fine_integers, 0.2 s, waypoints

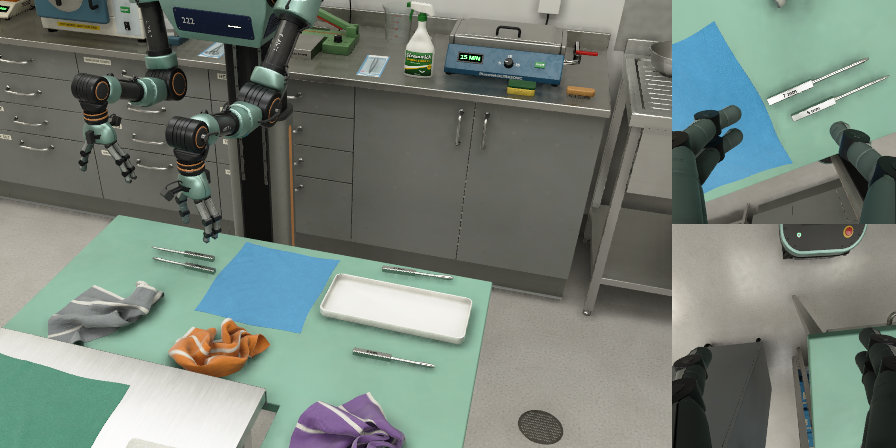R 400 -204 958, 0 0 -100, 0 100 0, 126, tips 0 -75 146, 12 74 147, -12 74 147. L 577 175 980, 0 0 -100, -43 -90 0, 79, tips 0 51 146, 12 -45 147, -12 -45 147. Base. Camera 1752 934 1884, -79 -28 -55, -35 94 1
39953,-20410,95780,1,-31395,-1,12610,0,-7490,14558,1151,7364,14674,-1152,7364,14674,57673,17463,98021,-30652,6881,73,7905,0,5069,14614,1151,-4545,14691,-1152,-4545,14691,0,0,0

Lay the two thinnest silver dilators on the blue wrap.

39959,-20416,95779,0,-31397,-22,12610,0,-7487,14560,1151,7360,14675,-1152,7360,14675,57185,17380,97815,-30175,8739,89,7439,0,4712,14606,1152,-4460,14687,-1151,-4460,14687,1,-10,-4
